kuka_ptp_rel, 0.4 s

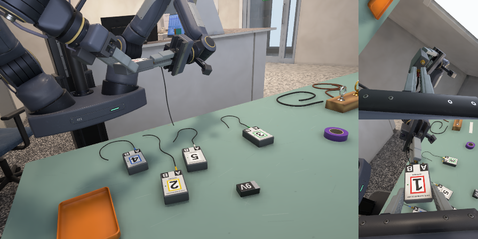R joints -6 37 8 79 26 69 82, 504 2 279, -16 73 -66, 98 21 0, 54. L joints 21 34 6 106 72 74 158, 482 99 272, 21 -98 0, 49 10 86, 7. Torso joints 502. Camera 1022 -207 362, -76 52 -40, 59 80 -9

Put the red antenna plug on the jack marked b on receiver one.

R: PTP_REL {A1 0.00, A2 0.04, A3 -0.01, A4 -0.05, A5 0.00, A6 0.02, A7 0.01}
R: GRIP(44.7)
L: PTP_REL {A1 -0.07, A2 -1.19, A3 0.26, A4 2.83, A5 0.81, A6 -0.79, A7 -1.50}
L: GRIP(0.0)
